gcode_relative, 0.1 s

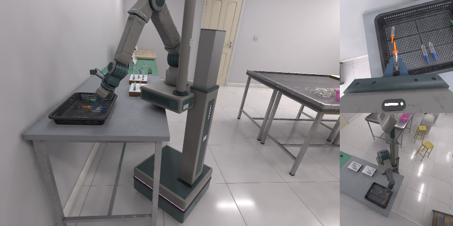R 173 520 88, 43 32 -85, 57 -82 -2, 13. Base. Camera -587 969 465, 52 -74 -43, -80 -60 8

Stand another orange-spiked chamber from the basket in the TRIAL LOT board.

G91 G1 X0.5 Y-0.1 Z1.2 A0.0 B0.0 C0.0 S8.9
